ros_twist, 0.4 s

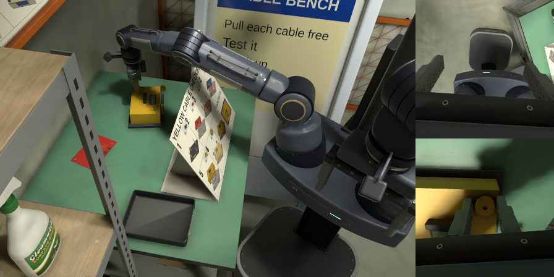R 176 -802 81, -1 0 -100, -61 -79 0, 32. L 437 90 510, 0 0 -100, 0 -100 0, 110. Base. Camera 828 98 987, -52 -42 -74, -66 75 4

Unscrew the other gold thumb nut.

right_twist: {linear: {x: -0.002, y: 0.001, z: -0.001}, angular: {x: 0.00, y: 0.01, z: -2.09}}
right_gripper: {position: 0.032}
left_twist: {linear: {x: 0.000, y: 0.000, z: 0.000}, angular: {x: 0.00, y: 0.00, z: 0.00}}
left_gripper: {position: 0.110}
cmd_vel: {linear: {x: 0.000, y: 0.000}, angular: {z: 0.000}}
